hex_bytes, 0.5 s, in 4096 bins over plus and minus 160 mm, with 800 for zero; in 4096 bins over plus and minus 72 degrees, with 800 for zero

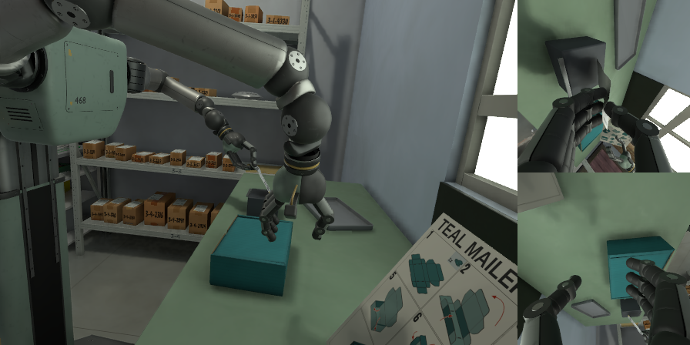R 89 243 579, 6 93 36, -98 0 18, 66, tips 0 -43 145, 23 41 146, 0 41 147, -23 41 146. L -9 242 1141, 66 62 -42, 66 -75 -7, 0, tips 0 9 144, 23 -5 145, 0 -7 146, -23 -6 145. Base. Camera 1218, 2 23 97, 100 -7 0

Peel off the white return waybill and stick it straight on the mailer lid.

80080080080080080078A800800800800800800800800800800800800499AAD9578137DF84EFFF80080080080080080080080380C800800800800800800
